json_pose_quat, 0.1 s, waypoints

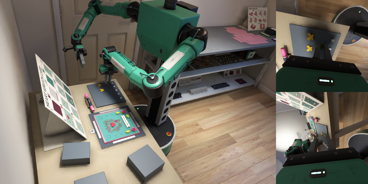R 487 -283 944, 29 85 -44, -15 -41 -90, 31. L 426 -90 900, 1 -1 -100, -95 31 -2, 13. Base. Camera 1092 727 1666, -61 -50 -62, -71 69 14
{"right": {"position": [0.487, -0.283, 0.944], "rotation": [0.524, -0.836, 0.141, -0.083], "gripper": 0.031}, "left": {"position": [0.426, -0.090, 0.900], "rotation": [0.002, -0.588, 0.809, -0.008], "gripper": 0.013}, "base": [0.000, 0.000, 0.000]}

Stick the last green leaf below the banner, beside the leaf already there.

{"right": {"position": [0.487, -0.282, 0.944], "rotation": [0.524, -0.836, 0.138, -0.088]}, "left": {"position": [0.448, -0.012, 0.907], "rotation": [0.000, -0.585, 0.811, -0.002], "gripper": 0.010}}
